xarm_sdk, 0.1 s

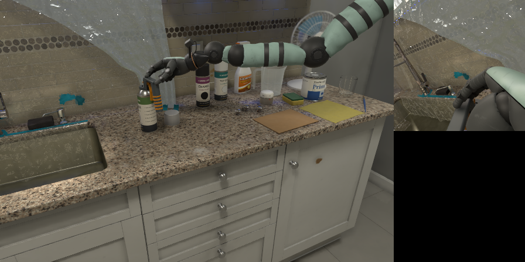R -70 808 1136, -58 64 -50, 71 70 6, 63, tips 13 7 124, 23 72 125, 5 97 125, -12 43 55, -28 40 50. Base. Camera -1006 472 1405, 88 17 -44, 18 -98 -3
arm.set_servo_cartesian([-69.6, 807.9, 1136.5, 172.5, -59.9, 140.9])
arm.set_gripper_position(559)
arm.move_thumb(13.4, 6.8, 124.4)
arm.move_index(22.8, 72.4, 124.6)
arm.move_middle(5.0, 97.4, 125.4)
arm.move_ring(-11.8, 42.9, 55.5)
arm.move_little(-27.8, 40.2, 50.4)
base.move(0.0, 0.0, 0.0)

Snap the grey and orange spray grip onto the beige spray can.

arm.set_servo_cartesian([-66.4, 803.0, 1122.3, 179.1, -59.5, 134.6])
arm.set_gripper_position(421)
arm.move_thumb(17.4, 38.8, 119.4)
arm.move_index(22.8, 68.4, 123.6)
arm.move_middle(5.0, 66.4, 120.4)
arm.move_ring(-11.6, 42.2, 56.1)
arm.move_little(-27.5, 39.9, 50.7)
base.move(-0.2, 0.1, 0.0)
